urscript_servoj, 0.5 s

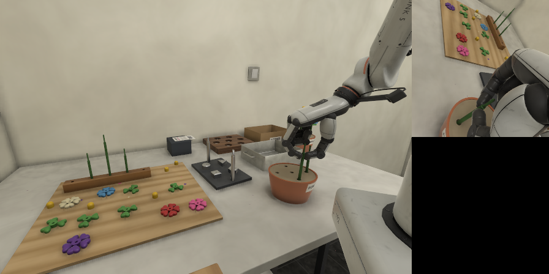R joints 86 6 138 34 68 -156, 233 -291 146, 10 1 -99, 97 23 10, 0, tips 25 53 155, 26 78 157, 9 63 91, -15 60 82, -31 58 74. Torso joints 582. Base. Camera 290 298 365, 37 -89 -27, -92 -38 -1
servoj([1.5051, 0.0967, 2.4161, 0.5901, 1.1886, -2.7304])
rq_move(255)
set_thumb([0.025, 0.053, 0.155])
set_index([0.026, 0.078, 0.157])
set_middle([0.009, 0.063, 0.091])
set_ring([-0.015, 0.060, 0.082])
set_little([-0.031, 0.058, 0.074])
set_torso([0.582])
set_base([0.000, 0.000, 0.0000])

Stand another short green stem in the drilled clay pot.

servoj([1.5037, 0.1541, 2.4214, 0.6400, 1.1421, -2.7765])
set_thumb([0.025, 0.054, 0.155])
set_index([0.026, 0.077, 0.157])
set_middle([0.009, 0.063, 0.092])
set_little([-0.030, 0.058, 0.074])
